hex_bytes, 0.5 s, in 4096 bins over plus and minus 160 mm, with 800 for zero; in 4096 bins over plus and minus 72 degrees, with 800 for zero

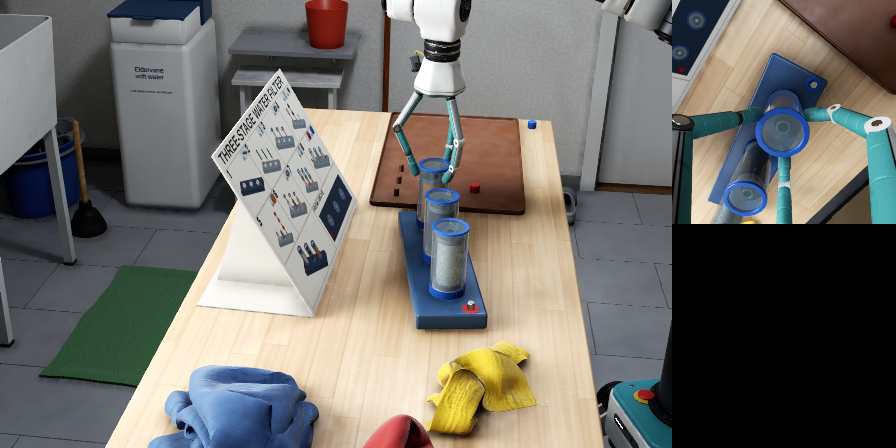R 175 680 1533, 0 100 0, 100 0 -4, 50, tips 0 -32 199, 26 15 199, -27 16 199. Base. Camera 1642, 0 46 89, 100 0 0

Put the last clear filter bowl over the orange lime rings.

7F28068067FF803E74CD1800800800800800800800800800800800800
